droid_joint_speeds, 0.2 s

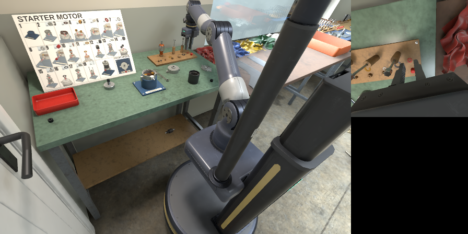R joints 16 63 18 0 99 -25, 682 -174 901, -1 0 -100, 17 -99 0, 25. Torso joints 353. Base. Camera -227 519 1353, 59 -43 -69, -51 -85 9

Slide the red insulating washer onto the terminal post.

[0.01, -0.03, 0.17, 0.00, -0.14, -0.01, 0.77, 0.000, 0.000, 0.000, 0.00]
